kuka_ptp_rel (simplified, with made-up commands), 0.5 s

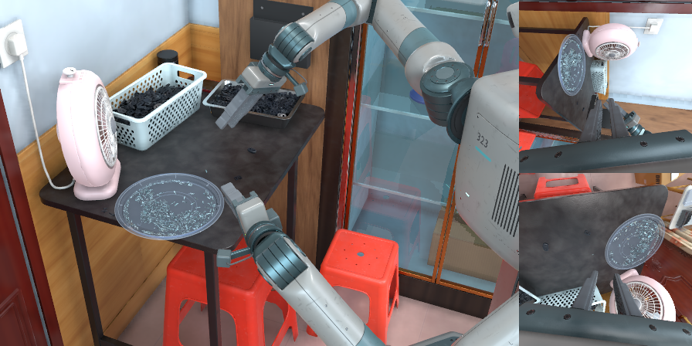R joints 66 104 -62 135 65 -70 -79, 453 -570 165, 55 -24 -80, 77 52 37, 34. L joints 41 -2 -40 98 75 -57 70, 553 -272 181, 1 -99 -12, 23 -11 97, 15. Torso joints 563. Camera 905 760 993, -31 -76 -57, -93 37 0

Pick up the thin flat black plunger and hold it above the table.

R: PTP_REL {A1 -4.10, A2 -6.54, A3 -2.04, A4 -4.45, A5 3.26, A6 -7.16, A7 16.51}
L: PTP_REL {A1 -1.21, A2 -9.11, A3 -10.91, A4 -8.88, A5 -9.22, A6 10.07, A7 -18.35}
